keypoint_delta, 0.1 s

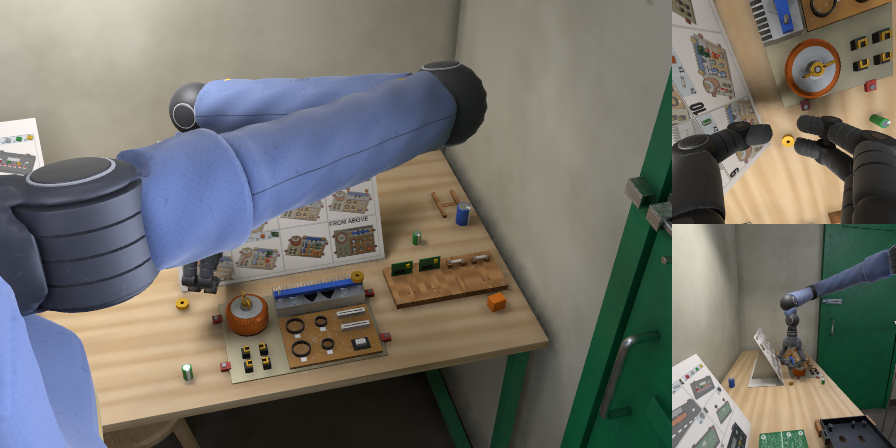R -244 1097 1130, 0 100 0, -13 0 -99, 26, tips 0 -25 158, 15 24 160, -15 23 160. Base. Camera 1180, 0 65 76, 100 1 0

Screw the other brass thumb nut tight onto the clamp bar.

R466510497478500503521500498t500501500i500500500m500500500 B500500500
